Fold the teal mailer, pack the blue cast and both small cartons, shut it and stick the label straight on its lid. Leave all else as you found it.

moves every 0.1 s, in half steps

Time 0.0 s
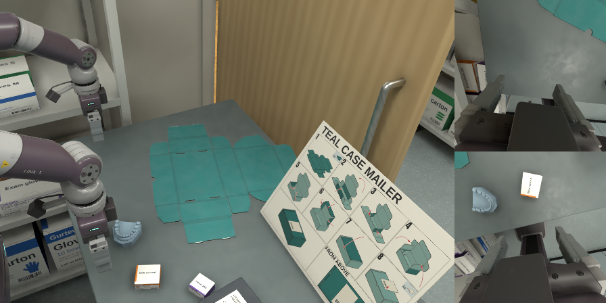C540 R442679382499600500541500409094e404583338 L414681486501600500541500409094e376590439

R498498498 L498498498
R498496498 L498494498
R498486498e500488500 L498486498e500488500
R500474498e500474500 L500474498e500474500
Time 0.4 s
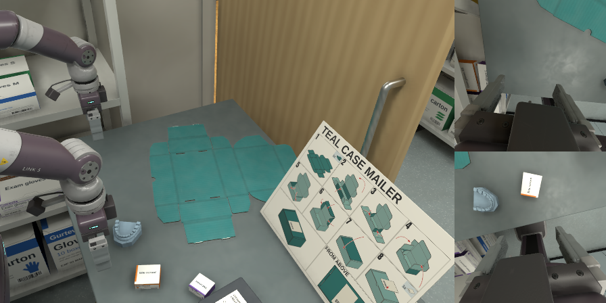C540 R442677382499600500541500409094e403582338 L414679486501600500541500409094e376589439

R500464498e500464500 L500462496e500464500
R498456496e498460498 L498454496e498458498
R498448496e496456496 L498446498e498456496
R498450498e498458498 L498450498e498458498
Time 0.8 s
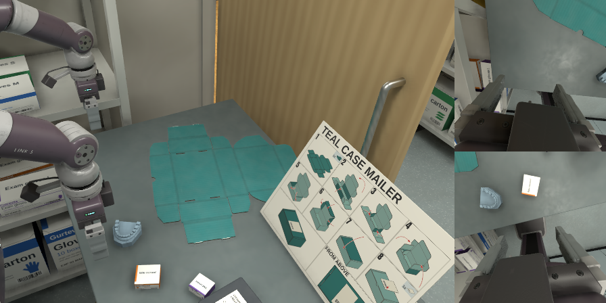C540 R442669382499600500541500409094e403574337 L414671486501600500541500409094e375581439

R498454498e500458500 L498454498e500458500
R498458498e500458500 L498458498e500458500
R500458498e500460500 L500458498e500460500
R500460498e500460500 L500458498e500460500
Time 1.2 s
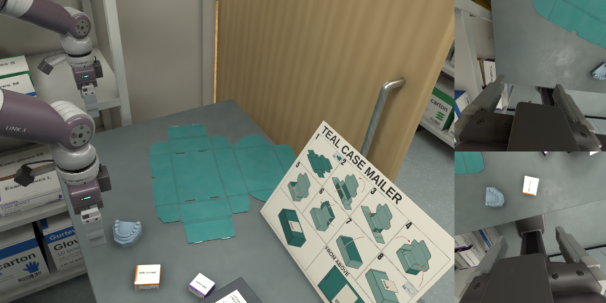C540 R442658382499600500541500409094e403565337 L414660486501600500541500409094e375572439

R498460498e500460500 L498458498e500460500
R498458498e500458500 L498456498e500458500
R498458498e500458500 L498458498e500458500
R498458498e500458500 L498458498e500458500
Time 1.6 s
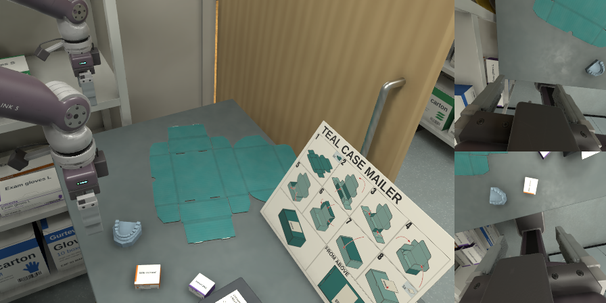C540 R442649382499600500541500409094e403556337 L414651486501600500541500409094e375563439

R498458496e500458500 L498458496e500460500
R500458496e500458500 L500456496e500458500
R500460498e500460500 L500458498e500460500
R498458498e500460500 L498458498e500460500
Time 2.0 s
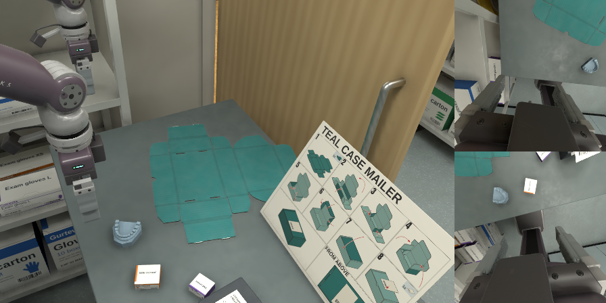C540 R442640382499600500541500409094e403547337 L414642486501600500541500409094e375554439

R498462498e500460502 L498460498e500460500
R498472498e504462504 L498470498e502464504
R498482498e504474504 L498482498e502474504
hold
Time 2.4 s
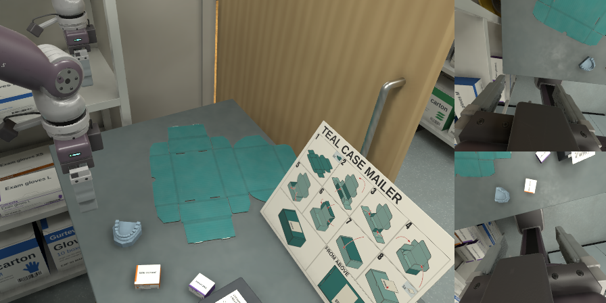C540 R442636382499600500541500409094e404539338 L414637486501600500541500409094e376546439

hold
hold
R498496496
hold
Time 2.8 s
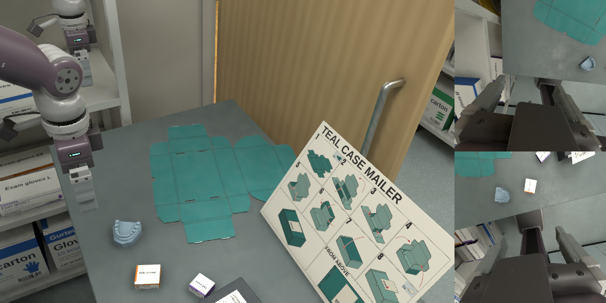C540 R442635382499600500541500409094e404539338 L414637486501600500541500409094e376546439

R512508500500500500485 L514506490500500498486
R548534507500498498500 L554530477502502496500
R578558511502496498486 L588552467504502494473
R592566513502494498500 L602562463504502494500
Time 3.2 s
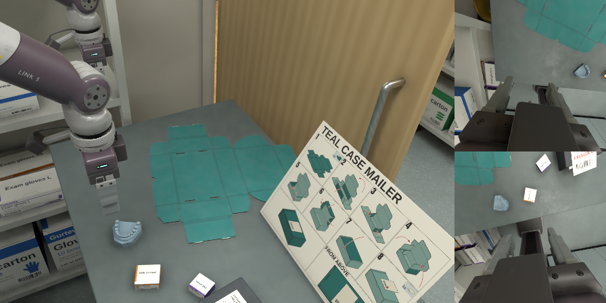C540 R453644384500600500543500410065e412543344 L427645481503600502540500409066e382549440

R592566513502494496485 L604562461504502492485
R588566511502496496500 L600558461502502490500
R586566511502496496486 L594558461502504490486
R584566511502494496500 L594562461504504492500
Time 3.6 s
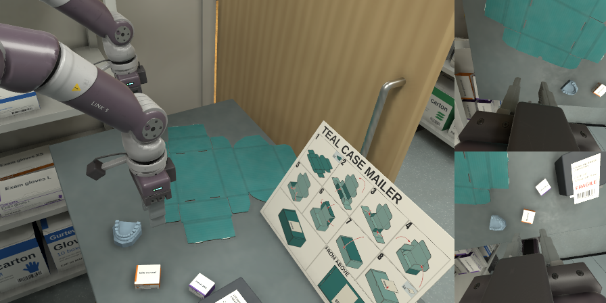C540 R472659387500600501547500412036e429554353 L449659474508600503538500408037e396559440

R584572513502494494488 L596568463504502492488
R582576513502496494500 L594574465502502490500
R576578511502496496488 L588578467502502490488
R572580511502496496500 L584580467504502492500
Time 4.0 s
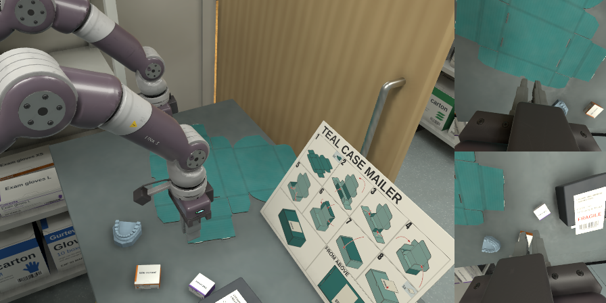C540 R490677389501600501550500413012e443570358 L469676466512599505537500407013e411574439

R572584511502496496488 L584582465504502492487
R572584511502496496500 L586582465502502490500
R560570509 L570566473502502492500
R532536504502498496500 L536536484502502494500
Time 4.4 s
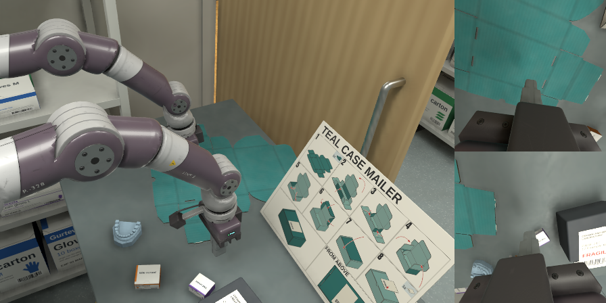C540 R503692391502600502551500414000e454591361 L485691460516599506536500407000e422594436

hold
R496494500
hold
hold
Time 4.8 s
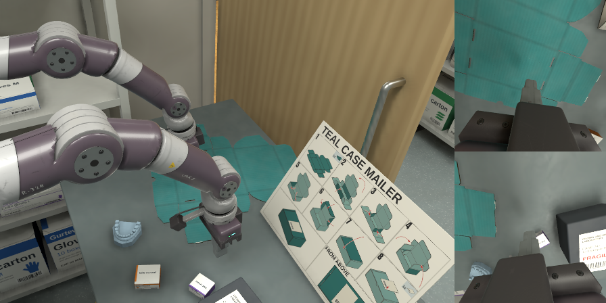C540 R503693391503600502552500415000e455592361 L486692460518598507536500407000e423595436

hold
B502506501
B505519504
B508534508
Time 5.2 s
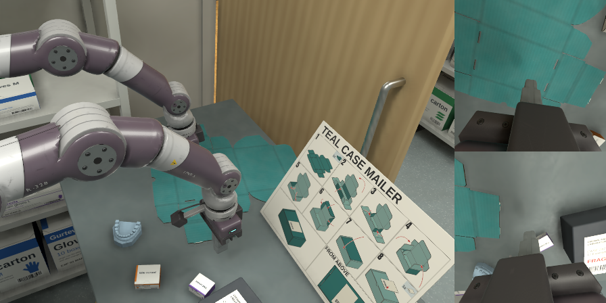C540 R503693397503600503553501415000e454592366 L485691465518598508536501407000e422595440

B510545510
B512553512
B512556513
R498498496 B512552512
